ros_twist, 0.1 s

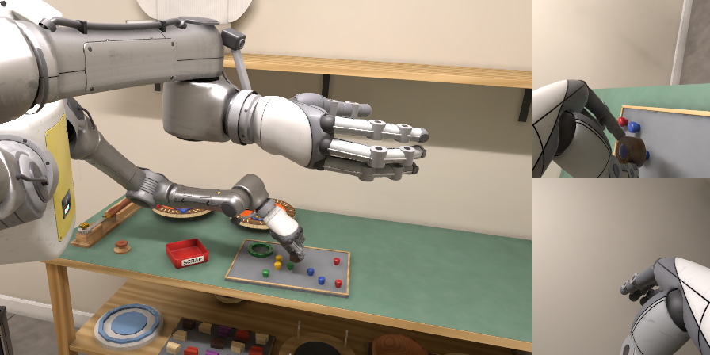R 552 -479 636, 100 -1 0, -1 -99 -13, 104, tips 9 -10 133, 25 112 135, 7 113 135, -11 113 131. L 696 170 88, 46 18 -87, -43 90 -4, 18, tips 15 -27 134, 16 -75 135, 7 -48 68, -11 -46 60. Base. Camera 285 -930 749, 26 90 -34, 96 -26 4

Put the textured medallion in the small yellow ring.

right_twist: {linear: {x: 0.000, y: 0.000, z: 0.000}, angular: {x: 0.00, y: 0.00, z: 0.00}}
right_gripper: {position: 0.104}
right_thumb: {thumb_x: 0.000, thumb_y: 0.000, thumb_z: 0.000}
right_index: {index_x: 0.000, index_y: 0.000, index_z: 0.000}
right_middle: {middle_x: 0.000, middle_y: 0.000, middle_z: 0.000}
right_ring: {ring_x: 0.000, ring_y: 0.000, ring_z: 0.000}
left_twist: {linear: {x: 0.006, y: 0.224, z: 0.024}, angular: {x: 0.01, y: 0.00, z: 0.34}}
left_gripper: {position: 0.003}
left_thumb: {thumb_x: 0.000, thumb_y: 0.000, thumb_z: 0.000}
left_index: {index_x: 0.000, index_y: 0.000, index_z: 0.000}
left_middle: {middle_x: 0.000, middle_y: 0.000, middle_z: 0.000}
left_ring: {ring_x: 0.000, ring_y: 0.000, ring_z: 0.000}
cmd_vel: {linear: {x: 0.000, y: 0.000}, angular: {z: 0.00}}
